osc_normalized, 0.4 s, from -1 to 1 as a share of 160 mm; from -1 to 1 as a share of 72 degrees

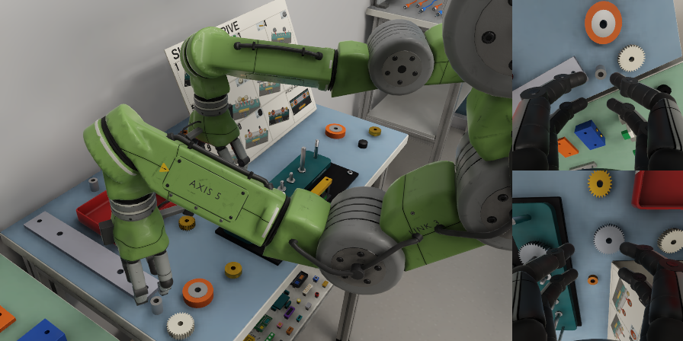R 528 43 950, -2 -2 -100, 100 0 -2, 53, tips 18 -35 147, 18 34 147, -18 35 147, -18 -35 147. L 446 314 949, 1 -1 -100, -87 49 -1, 26, tips 18 22 146, 18 -21 146, -18 -21 146, -18 20 146. Base. Camera 35 637 1530, 45 -67 -59, -82 -57 2

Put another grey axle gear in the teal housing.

[0.055, 0.045, -0.089, 0.000, 0.000, 0.000, 0.15, 0.000, 0.000, 0.000, 0.000, 0.000, 0.000, 0.000, 0.000, 0.000, 0.000, 0.000, 0.000, 0.000, 0.055, -0.076, 0.000, 0.001, -0.003, 0.53, 0.000, 0.000, 0.000, 0.000, 0.000, 0.000, 0.000, 0.000, 0.000, 0.000, 0.000, 0.000, 0.000, 0.000, 0.000]
